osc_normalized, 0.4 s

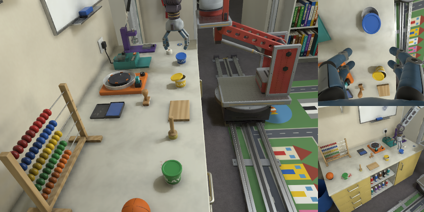R 499 461 150, 0 -1 -100, -98 19 0, 87, tips 18 -52 146, 18 51 147, -18 51 147, -18 -51 147. Base. Camera 419 1673 633, 15 -80 -58, -99 -10 -12

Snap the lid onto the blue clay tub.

[0.000, 0.000, 0.000, 0.000, 0.000, 0.000, -0.39, 0.000, 0.000, 0.000, 0.000, 0.000, 0.000, 0.000, 0.000, 0.000, 0.000, 0.000, 0.000, -0.005, -0.044, 0.000]
